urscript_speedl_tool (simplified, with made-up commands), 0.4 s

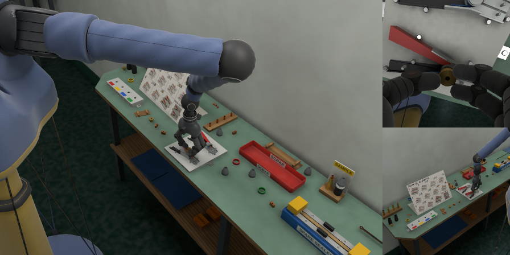R 17 1107 1217, 0 100 0, 80 0 -60, 13, tips 0 -19 158, 15 17 160, -15 17 160. Base. Camera 1163, 2 63 78, 100 -2 0

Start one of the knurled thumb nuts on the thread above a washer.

speedl(in_tool([0.002, 0.000, 0.000, 0.00, -0.01, 0.77]), a=5)
rq_move(255)
set_thumb([0.000, 0.003, -0.002])
set_index([0.000, 0.000, 0.000])
set_middle([0.000, 0.000, 0.000])
set_base([0.000, 0.000, 0.000])
